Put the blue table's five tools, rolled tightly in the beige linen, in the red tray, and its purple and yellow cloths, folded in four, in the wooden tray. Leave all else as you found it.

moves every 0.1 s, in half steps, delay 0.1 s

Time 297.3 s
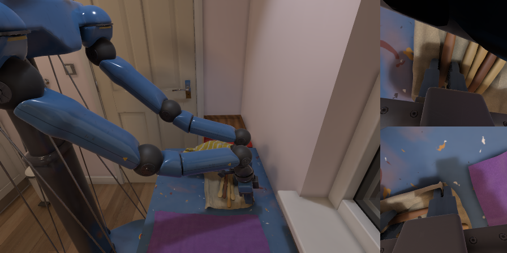C530 R551668383521598499478503402002e463596364 L547672412500599488400500504015e473590439

hold
L498500500500500500497
hold
L500500500500500500497
L500500500500500500497
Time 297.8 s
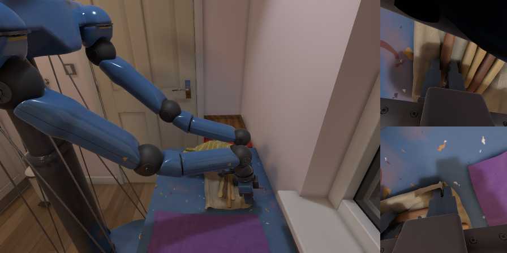C530 R551668383521598499478503402002e463596364 L547672412500599488400500504014e473590439

hold
L500500500500500500497
hold
L500498500500500500497
L500498502
L500500506
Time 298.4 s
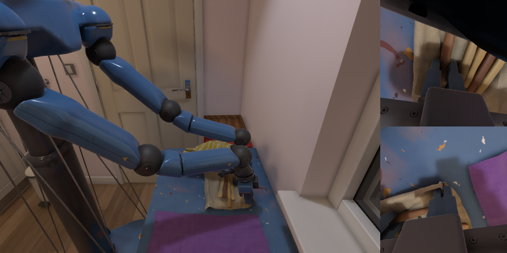C530 R551668383521598499478503402002e463596364 L547672412500599488400500504013e473590439

L498500510
L499498514
L499498518
L501498520
L501498520
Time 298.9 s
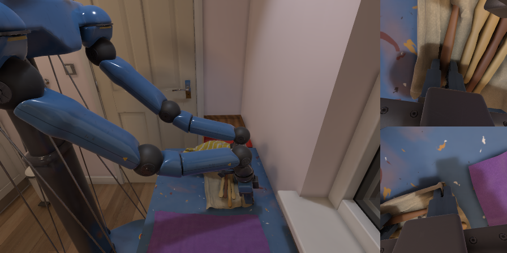C530 R551668384521598499479504402002e463596364 L547672416500599488400500504013e472592441

L501498520
L499498520
L499496520
L497494520
L497488520
